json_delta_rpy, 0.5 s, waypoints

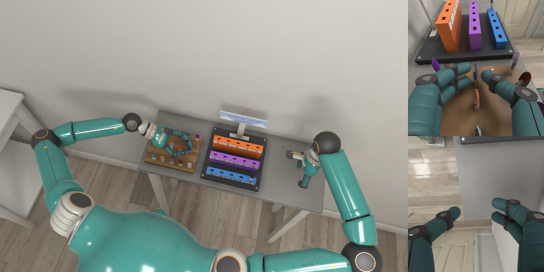R 454 -371 180, 1 0 -100, 99 11 1, 44, tips 0 -31 145, 12 30 146, -12 31 147. L 463 52 52, 9 -87 -48, -99 -5 -11, 13, tips 0 16 145, 12 -15 147, -12 -15 147. Base. Camera -31 -174 1198, 44 14 -89, 34 -94 2

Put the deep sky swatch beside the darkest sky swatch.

{"right": {"position": {"x": 0.1, "y": -0.7, "z": -1.3}, "thumb": {"thumb_x": 0.0, "thumb_y": -0.1, "thumb_z": 0.0}, "index": {"index_x": 0.0, "index_y": 0.1, "index_z": -0.1}, "middle": {"middle_x": 0.0, "middle_y": 0.1, "middle_z": -0.1}}, "left": {"position": {"x": 0.0, "y": 0.0, "z": -4.0}, "rotation": {"roll": 0.1, "pitch": 0.1, "yaw": 0.0}, "grip": 0.03, "thumb": {"thumb_x": 0.0, "thumb_y": -5.0, "thumb_z": 0.0}, "index": {"index_x": 0.0, "index_y": 5.0, "index_z": 0.0}, "middle": {"middle_x": 0.0, "middle_y": 5.0, "middle_z": 0.0}}, "base": {"forward": 0.0, "left": -0.1, "turn_left": 0.0}}
